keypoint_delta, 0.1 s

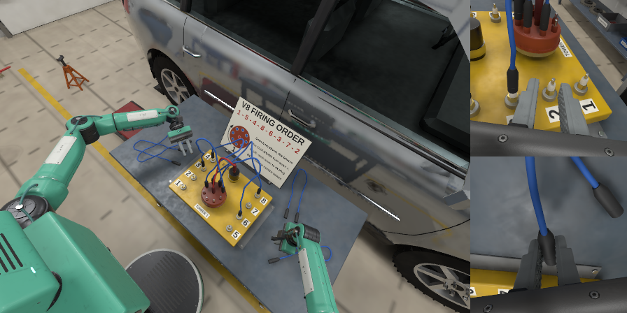R 238 962 176, -26 96 11, -32 2 -95, 15. L -180 873 555, 42 37 -83, -89 0 -45, 22. Base. Camera 1023, 5 85 53, 100 -6 0

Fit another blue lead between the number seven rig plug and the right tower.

R508444493511506470528506497 L478491462479500490522500511 B500500500
